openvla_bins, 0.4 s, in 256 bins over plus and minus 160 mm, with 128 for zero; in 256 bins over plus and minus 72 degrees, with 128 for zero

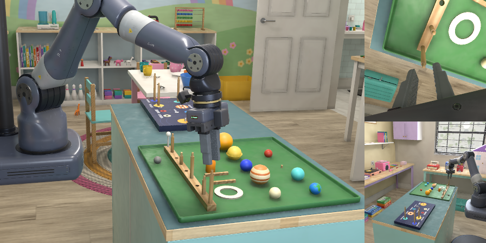R 68 83 1081, 9 97 20, 57 -22 79, 26. Base. Camera 523, 3 -96 -29

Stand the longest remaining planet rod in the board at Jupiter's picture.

129 133 125 128 128 128 60 128 128 128
